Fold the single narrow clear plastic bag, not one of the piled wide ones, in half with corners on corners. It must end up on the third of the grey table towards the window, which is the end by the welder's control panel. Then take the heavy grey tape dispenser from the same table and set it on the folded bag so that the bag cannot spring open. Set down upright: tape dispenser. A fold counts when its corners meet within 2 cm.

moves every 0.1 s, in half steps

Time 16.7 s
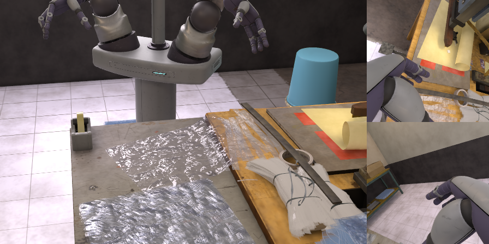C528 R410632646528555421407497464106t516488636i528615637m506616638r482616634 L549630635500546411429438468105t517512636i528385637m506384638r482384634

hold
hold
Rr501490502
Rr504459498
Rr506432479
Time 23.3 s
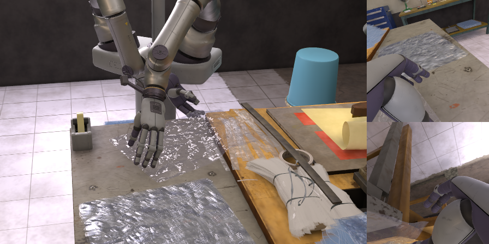C528 R511702654571502429530590533066t517510637i526593638m505593638r489531588 L466690563466592480471510595105t516512636i528385637m505384638r482384634

hold
hold
hold
hold
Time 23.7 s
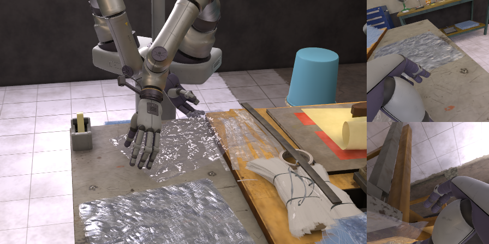C528 R511702654571502429530590533066t517510637i526593638m505593638r489531588 L465690563465591480472510595105t516512636i528385637m506384638r482384634

hold
L502502500
hold
hold
R502500498t500501500i500499500
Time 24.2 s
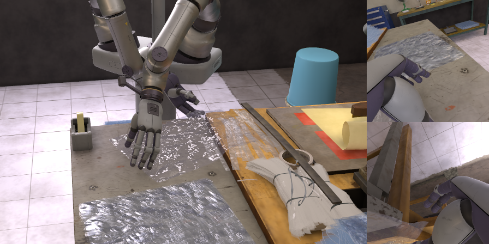C528 R511702653571502429530590533066t517510637i526593638m505593638r489531588 L465691563465591480471510595105t516512636i528385637m506384638r482384634

R507502491498494498500t500505500i500495500m500495500 L502506498500498500500
R512502481498486498500 L506514495500494500500
R519502470498486498500t500505500i500495500m500495500 L505522493500492500500
R529500467498488498500t500504500i500495500m500495500 L505526493500494500500
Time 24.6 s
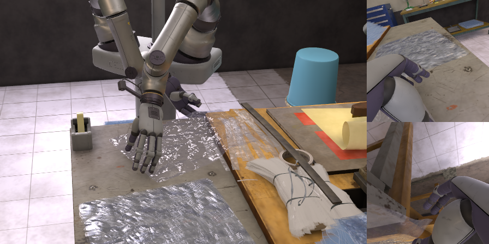C528 R514702649576500436529590533055t517516637i526587638m506587638r489531588 L466694562465591479468509594105t516512636i528385637m505384638r482384634

R531498471t500504500i500495500m500495500 L504526496500496500500
R526496477500498500500t500504500i500495500m500495500 L502520498
R515494488t500504500i500495500m500495500 L500516500
R506494495t500504500i500495500m500495500 L500514500
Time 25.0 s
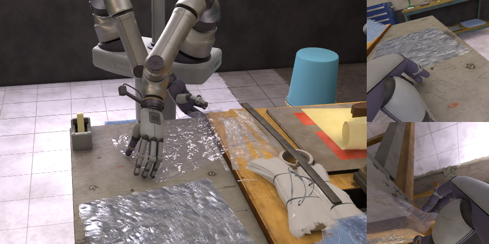C528 R519701645578499437528590534044t517520637i525580638m506581638r489531588 L467697561465591478467509594105t518513636i528385637m506384638r482384634

R500492500t500504500i500495500m500495500 L500514500
R500492500t500504500i500495500m500495500
R500492500t500505500i500495500m500495500 Lt498499500
R500494500t500505500i500495500m500495500
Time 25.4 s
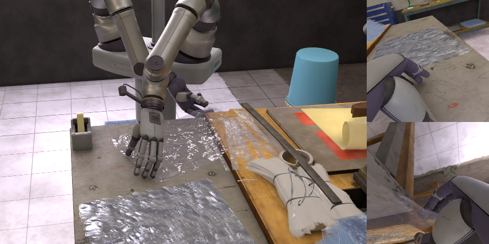C528 R519699645578499437528590534032t517526637i525574638m506574638r489531588 L467697561465591478467509594105t518513635i528385637m506384638r482384634

R498494500t500505500i500495500m500495500
R498494500t499505500i500495500m500495500 Lt497498501
R500494500t499505500i500495500m500495500
R500494500t500505500i500495500m500495500
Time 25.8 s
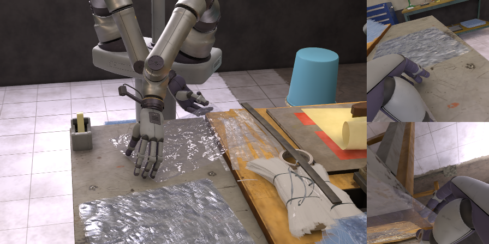C528 R519698645578499437528590534019t516532637i524568638m505568638r489531588 L467697561465591479467509594105t518513635i528385637m505384638r482384634

R500492500t500506500i500495500m500495500 Lr500499500
R500492500t500506500i500495500m500495500 Lt496498500
R500494500t500506500i500495500m500495500
Rt500506500i500495500m500495500 Lt496497501
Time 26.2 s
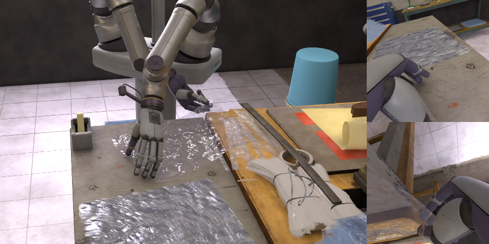C528 R519697645578499437528590534006t517539637i523561638m505561638r489531588 L467697561465591478466509594105t517513635i528385637m505384638r482384634

Rt500506500i500495500m500495500
Rt500506500i499495500m500495500
Rt500506499i500495499m500495500 L500514500
Rt500507499i499494499m500495500
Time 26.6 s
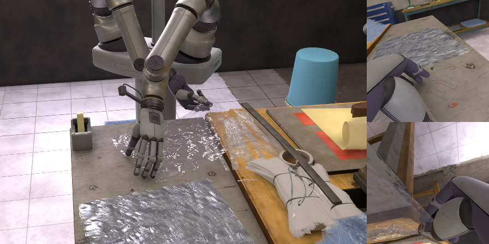C528 R519697645578499437528590534000t517542638i523558639m506557639r489531588 L467697561465591479466509594105t517513635i528385637m506384638r482384634

Rt500506498i500497499m500498499 Lt496497500
Rt500511497i500494498m500496497r500499498
Rt501516495i499492497m500494496r500498495 Lt495496500
Rt501517495i499491497m500493496
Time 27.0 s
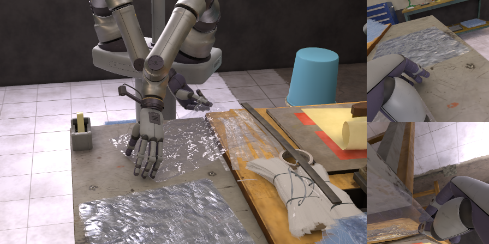C528 R519697645578499437528590534000t517543638i523558639m506557639r489530585 L466697561465591479466509594105t517513635i528385637m506384638r482383634

Rt501516495r500499495 L500514500
Rr500499495 Lt495495501r500501501
Rr500499495 Lt496494501
Rr500499495
